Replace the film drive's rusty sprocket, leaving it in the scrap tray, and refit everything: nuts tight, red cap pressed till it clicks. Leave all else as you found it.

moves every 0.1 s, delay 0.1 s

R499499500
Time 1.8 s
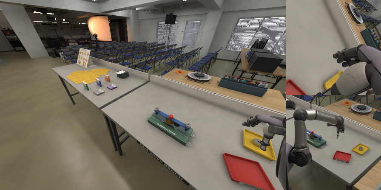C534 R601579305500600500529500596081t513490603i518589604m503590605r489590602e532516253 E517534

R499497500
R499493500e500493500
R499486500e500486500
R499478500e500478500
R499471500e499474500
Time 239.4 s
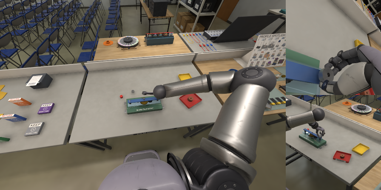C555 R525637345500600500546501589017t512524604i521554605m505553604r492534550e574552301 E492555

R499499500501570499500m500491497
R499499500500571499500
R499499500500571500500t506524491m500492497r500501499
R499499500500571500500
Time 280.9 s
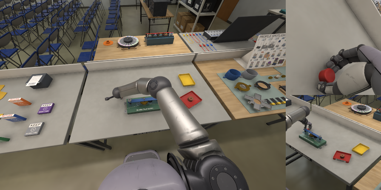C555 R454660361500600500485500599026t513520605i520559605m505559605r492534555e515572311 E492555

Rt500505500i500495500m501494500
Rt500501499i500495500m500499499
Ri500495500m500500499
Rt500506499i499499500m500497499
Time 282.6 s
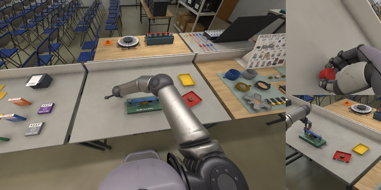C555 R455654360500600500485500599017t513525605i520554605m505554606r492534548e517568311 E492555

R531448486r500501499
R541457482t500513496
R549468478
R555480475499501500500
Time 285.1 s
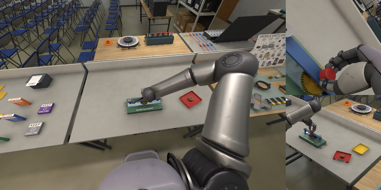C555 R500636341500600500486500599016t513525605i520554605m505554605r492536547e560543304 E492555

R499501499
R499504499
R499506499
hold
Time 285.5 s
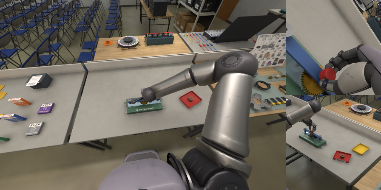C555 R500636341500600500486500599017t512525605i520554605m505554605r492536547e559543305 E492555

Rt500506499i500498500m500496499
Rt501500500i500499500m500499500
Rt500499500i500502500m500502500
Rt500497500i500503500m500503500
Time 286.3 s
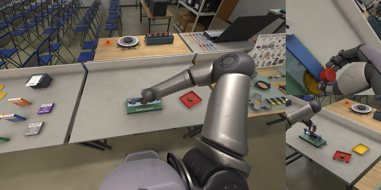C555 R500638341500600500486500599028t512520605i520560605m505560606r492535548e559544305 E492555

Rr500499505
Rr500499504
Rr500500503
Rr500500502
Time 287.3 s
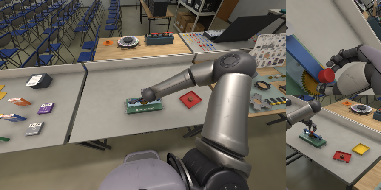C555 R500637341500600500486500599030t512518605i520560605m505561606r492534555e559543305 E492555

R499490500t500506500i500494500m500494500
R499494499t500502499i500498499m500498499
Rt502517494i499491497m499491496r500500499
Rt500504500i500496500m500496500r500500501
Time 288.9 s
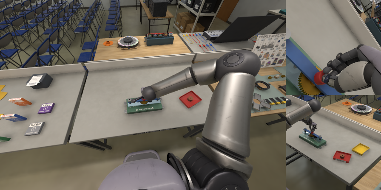C555 R500634343499600501486499599000t513534604i520545604m505546604r492534556e559542305 E492555

R500500499t500495502i501504502m501503502
R499496499
R499495499t499494502
Rt499497501i500503501m500502501
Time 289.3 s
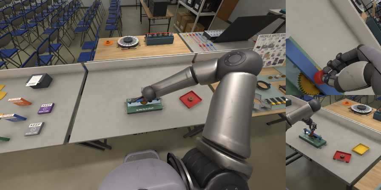C555 R500634342500600500486500599003t513532605i520547605m506547605r492534556e560541303 E492555

Rt500501500i499500500m499500500
Rt500502499i499498499m499499499
hold
hold
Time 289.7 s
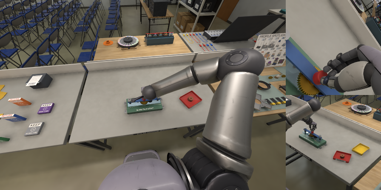C555 R500633342500600500486500599004t513531605i520547606m505548605r492534556e560541303 E492555

Rt500493500i500507500m500507500
Rt500486500i500515500m500514500
hold
hold
hold
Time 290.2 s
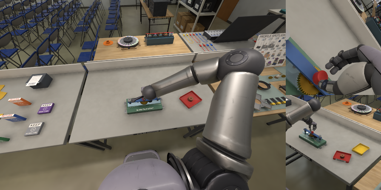C555 R500633342500600500486500599026t513521605i520559605m505559605r492534556e560540303 E492555

hold
hold
hold
R499504499
R499513500
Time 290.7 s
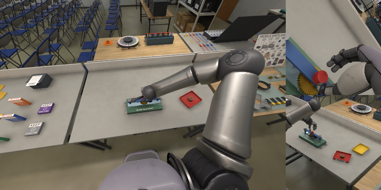C555 R500633342500600500486500599032t513517605i520562605m505561605r492534556e560541303 E492555

R499517500t500506500i500495500m500495500e498514508
hold
Rt500506500i500495500m500495500
Rt500505500i500495500m500495500
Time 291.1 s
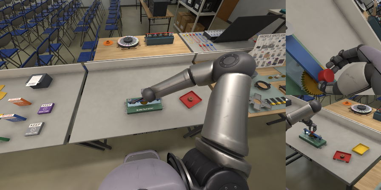C555 R500638342500600500486500599024t513521605i520558605m505557605r492534556e559544305 E492555

Rt500499500i500495500m500495500
R500500500t500499500i500495500m500495500
Ri500494500m500500499
Rt500506499i500499499m500499499r500500499
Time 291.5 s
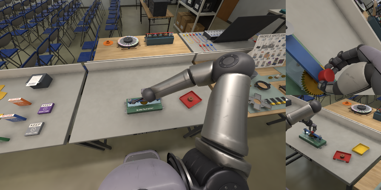C555 R500638342500600500486500599020t513521605i520553606m505553606r492534556e559544305 E492555

Rr500500498
hold
Rt500504499r500500498
hold
hold
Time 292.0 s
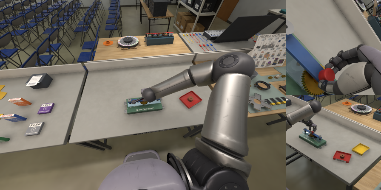C555 R500638342500600500486500599019t513523605i520554605m505554605r492534553e559544305 E492555

R499499500
R499498500
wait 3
Rt500502500i500499500
Rt500501500i500501500m500499500
Rt500499500i500502500m500502500
Rt500497500i500503500m500503500
Rt500496500i500504500m500505500
Rt500496500i500505500m500506500r500500501
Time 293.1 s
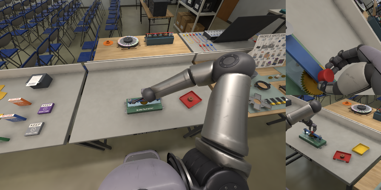C555 R500638342500600500486500599023t512520605i520556605m505556605r492534553e559544305 E492555

Rt500498500
Rr500500502
hold
Ri500501500
Rr500500501
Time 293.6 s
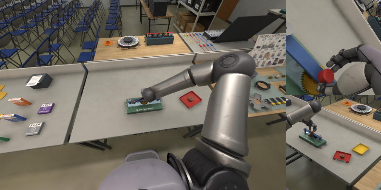C555 R500638342500600500486500599031t512517605i520561605m505561605r492534555e559544305 E492555

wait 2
R499485499t500496500i500504500m500504500
R500471499t500488500i500512500m500512500
R505454499t500480500i500520500m500520500
R512446498t500476498i500521500m500524500e522469470
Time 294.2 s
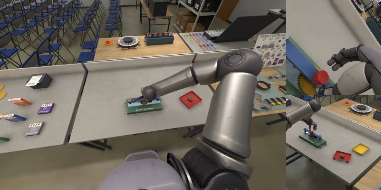C555 R500632342500600500486500599045t512511605i520568605m505568605r492534555e560541303 E492555

R525445498e533473463
R536450498i500509498e542481459
R541461499i500504499e543490460
R539472499e538498466
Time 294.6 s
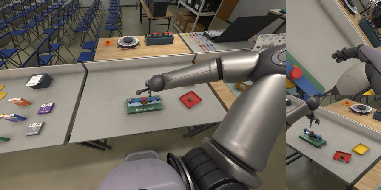C555 R509615342500600500486500599081t512491603i520587605m505589605r492534555e569532293 E492555

R526483499m500501500
R513492499
hold
hold
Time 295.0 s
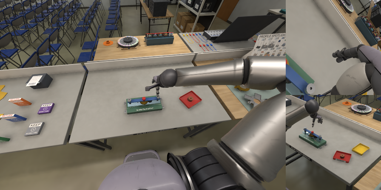C555 R517610342499600500486500599081t512490603i520589604m505590605r492534555e579532284 E492555

hold
hold
hold
hold
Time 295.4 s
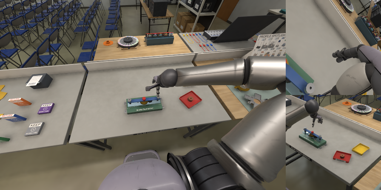C555 R518610342500600500486500599081t512490603i520589604m505590605r492534555e579532284 E492555

hold
hold
hold
hold
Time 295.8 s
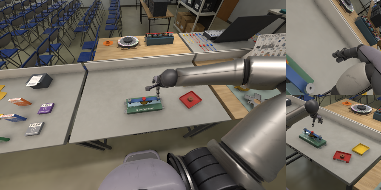C555 R518610342500600500486500599081t512490603i520589604m505590605r492534555e579532284 E492555

done
